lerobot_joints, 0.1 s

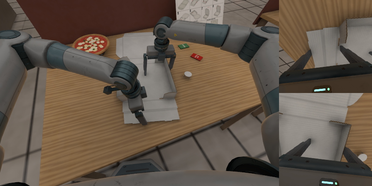R joints 83 32 -90 93 -97 86 62, 641 -161 15, 0 0 -100, -1 -100 0, 127. L joints 85 17 -99 128 71 -74 28, 407 -45 18, 6 -22 -97, 100 7 5, 126. Torso joints 635. Base. Head -6 54. Camera 124 -8 550, 58 -6 -81, -10 -100 0
{"right_j1.pos": 82.7, "right_j2.pos": 31.9, "right_j3.pos": -90.5, "right_j4.pos": 92.7, "right_j5.pos": -96.8, "right_j6.pos": 86.1, "right_j7.pos": 61.7, "right_grip.pos": 100, "left_j1.pos": 85.1, "left_j2.pos": 16.8, "left_j3.pos": -99.5, "left_j4.pos": 128.3, "left_j5.pos": 71.0, "left_j6.pos": -74.3, "left_j7.pos": 27.7, "left_grip.pos": 99, "t1.pos": 634.7, "forward.pos": 0.0, "left.pos": 0.0, "turn_left.pos": 0.0, "pan.pos": -5.6, "tilt.pos": 54.5}

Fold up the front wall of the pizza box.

{"right_j1.pos": 82.6, "right_j2.pos": 30.5, "right_j3.pos": -91.9, "right_j4.pos": 91.8, "right_j5.pos": -98.0, "right_j6.pos": 87.2, "right_j7.pos": 62.6, "right_grip.pos": 100, "left_j1.pos": 82.1, "left_j2.pos": 22.7, "left_j3.pos": -98.6, "left_j4.pos": 131.8, "left_j5.pos": 64.1, "left_j6.pos": -68.7, "left_j7.pos": 26.2, "left_grip.pos": 98, "t1.pos": 633.6, "forward.pos": 0.1, "left.pos": 0.0, "turn_left.pos": 0.0, "pan.pos": -5.6, "tilt.pos": 54.5}
